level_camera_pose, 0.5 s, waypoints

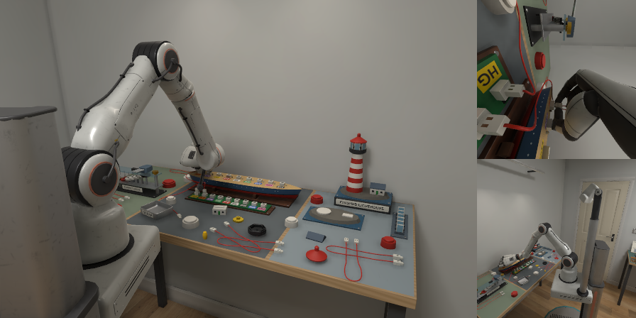R -171 461 1392, 24 55 80, -88 -21 41, 0, tips 18 53 151, 25 83 157, 9 64 89, -14 61 79, -31 60 72. Base. Camera 534, -1 29 96, 100 2 0
R457615598524555580412479541000t500500500i500500500m500500500r500500500l500500500 B500500500

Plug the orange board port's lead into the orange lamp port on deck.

R457610596527568568411490545004t503496502i499504499m500498509r500498506l500498505
